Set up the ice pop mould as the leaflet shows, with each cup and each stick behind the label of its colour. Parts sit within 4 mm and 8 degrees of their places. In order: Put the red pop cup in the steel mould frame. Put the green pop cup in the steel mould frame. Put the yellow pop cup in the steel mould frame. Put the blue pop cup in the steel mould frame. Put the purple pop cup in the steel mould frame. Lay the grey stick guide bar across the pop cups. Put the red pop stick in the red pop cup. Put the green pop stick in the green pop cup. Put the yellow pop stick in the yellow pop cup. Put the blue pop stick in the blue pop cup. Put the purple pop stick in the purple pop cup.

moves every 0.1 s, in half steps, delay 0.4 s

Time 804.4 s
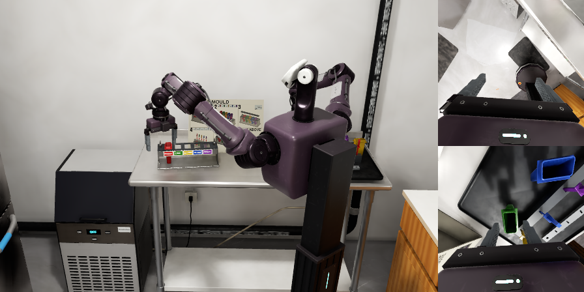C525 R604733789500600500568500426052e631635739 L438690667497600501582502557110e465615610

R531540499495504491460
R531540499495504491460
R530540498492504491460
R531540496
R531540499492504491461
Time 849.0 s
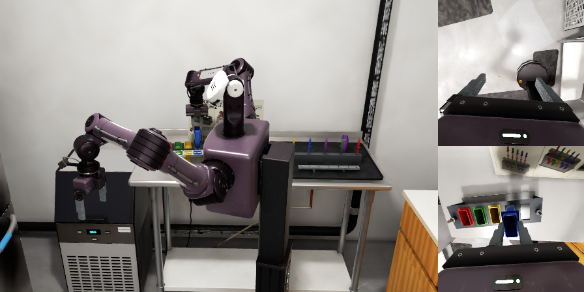C525 R472714768500600501600500509029e528627728 L394692553498600497533504594110e456612520

R490538503
R489532504
R491530505497500500510
R491520505
R491512505
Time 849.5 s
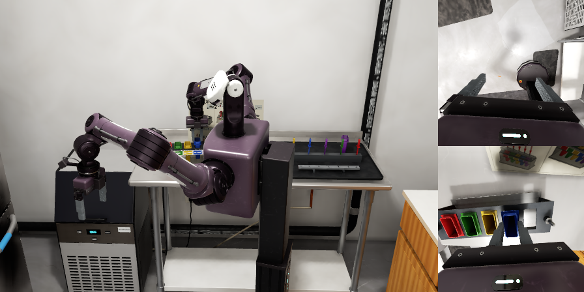C525 R472730769500600501600500509029e528634732 L394692554498600497533504594110e456612520

hold
hold
hold
hold
hold
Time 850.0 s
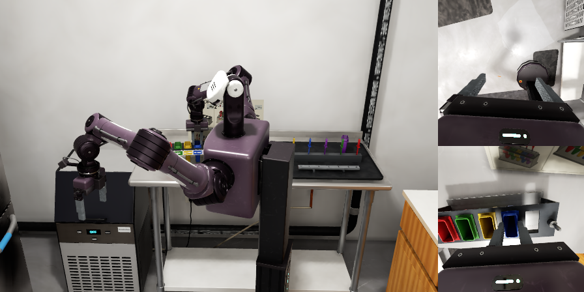C525 R472733769500600501600500509033e527637733 L394692553498600497533504594110e456612520

hold
hold
R492508501
hold
hold
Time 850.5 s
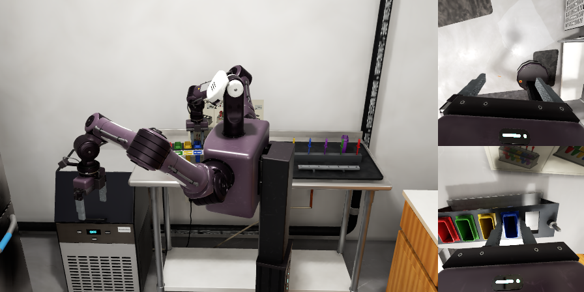C525 R472733769500600501600500509039e527637733 L394692554498600497533504594110e456612520

R490506503
hold
R490502503
R490488503
R490470503496498499513
R493452502496486499500
R494444505497472500500
R497452513496460502500
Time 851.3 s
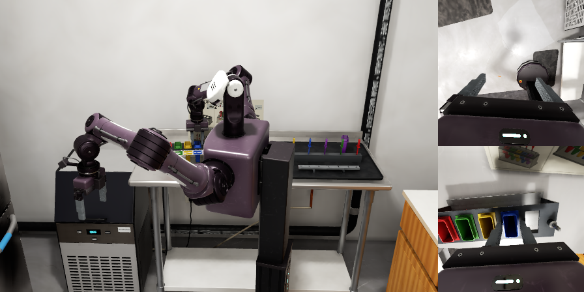C525 R472733769500600501600500509039e527636733 L394692554498600497533504594110e456612520

R503468522496456499500
R503488525496466499500
R500500523497478500500
hold
R491504505496498502500
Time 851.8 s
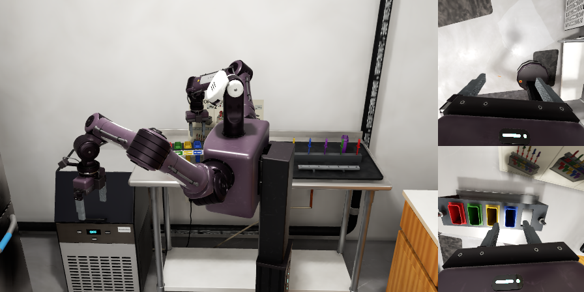C525 R473720769500600500596500529052e527629729 L394692553498600497533504594110e456612520

hold
hold
R489506504
B498496494
B494490483
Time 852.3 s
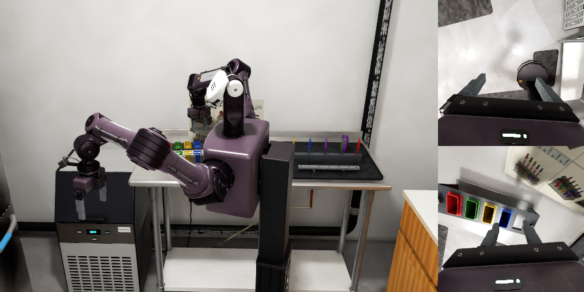C525 R475717773501600499589500546052e525628728 L394692554498600497533504594110e456612520

B489482471
B484475461
B479468451
R490506513 L505494516 B475463442
B472459434
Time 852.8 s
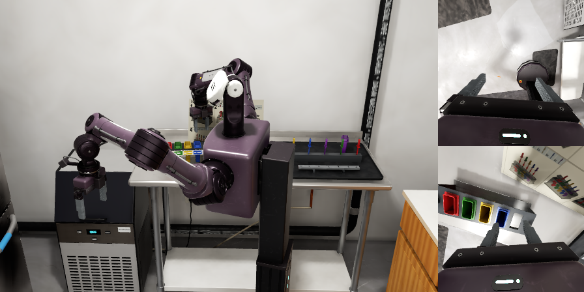C525 R480717775501600500590499544052e530628730 L394693557498600497535503593110e456612523

R488502506 L498498509 B470456429
R490504503499500502500 B468455426
B467454424
R493504502 L503498505 B468454424
B470452423
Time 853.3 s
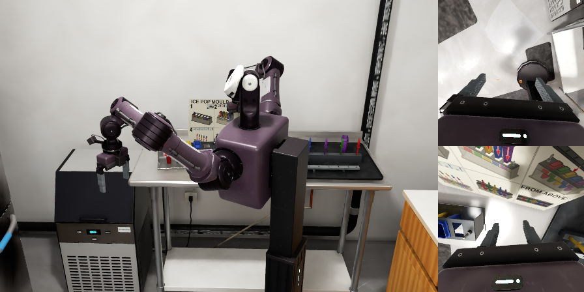C525 R533717794500600499597500526052e572628739 L406692598497600497554504584110e459612551

L476512504 B472454427
R439502513 L434528510 B475458433
L397542508 B478466444
R440526499489498481500 B481475457
R503574474478500476500 L447538494495494491500 B483484470
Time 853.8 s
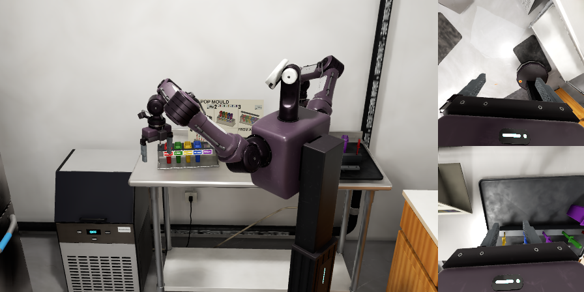C525 R618718800497600500600503498052e632627737 L442688647495600499575505566110e471613589

R549594460474502477500 L486514492 B487488476
R567590469478502483500 L511504499 B493492485
R554578483481502485500 L511514506492496497500
R530574488 L492530507489496494500
R518574484478500483500 L475540503
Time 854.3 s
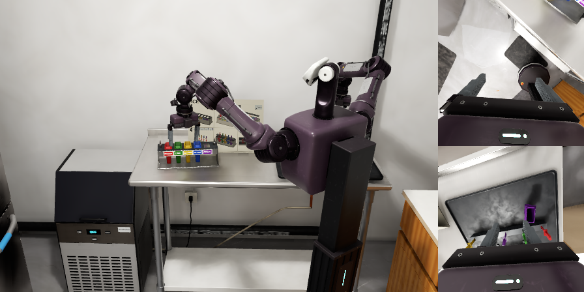C525 R660711796496600505598505479052e668624729 L460691680495600501587504548110e484615620

R523580470476500482500e535486464 L471540495492492491500
R535578469478500483500 L479530494
R543572470480502484500
R537564478
hold
